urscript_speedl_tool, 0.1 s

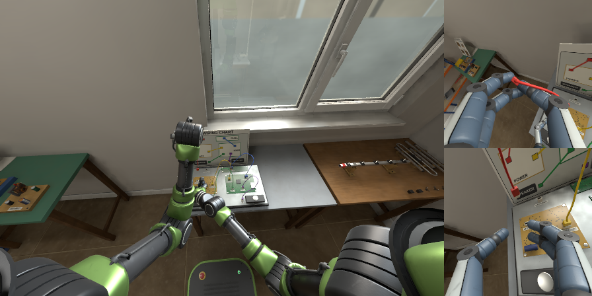R -150 766 421, -23 57 79, 94 34 3, 31, tips 0 -24 146, 12 24 146, -12 23 147. L -203 480 482, -68 56 47, 73 52 44, 0, tips 0 7 142, 12 -14 148, -12 4 141. Base. Camera 1668, 0 74 67, 100 0 0

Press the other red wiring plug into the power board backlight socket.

speedl(in_tool([0.000, 0.000, 0.000, 0.00, 0.00, 0.00]), a=5) # right
rq_move(193) # right
set_thumb([0.000, 0.000, 0.000]) # right
set_index([0.000, 0.000, 0.000]) # right
set_middle([0.000, 0.000, 0.000]) # right
speedl(in_tool([0.000, 0.000, 0.000, 0.00, 0.00, 0.00]), a=5) # left
rq_move(255) # left
set_thumb([0.000, 0.000, 0.000]) # left
set_index([0.000, 0.000, 0.000]) # left
set_middle([0.000, 0.000, 0.000]) # left
set_base([0.000, 0.000, 0.00])
